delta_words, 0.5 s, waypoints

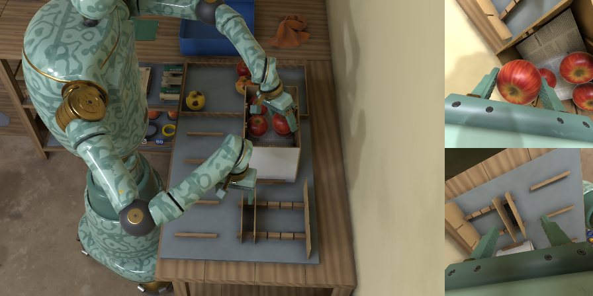R 11 1248 800, -1 100 0, -98 -1 21, 78. L 166 1211 1042, 34 93 -14, -58 32 75, 70. Base. Camera 1454, -2 79 62, 100 2 0

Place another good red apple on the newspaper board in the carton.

R right 0 L left 1 down 48 near 5 close 3 B500500500
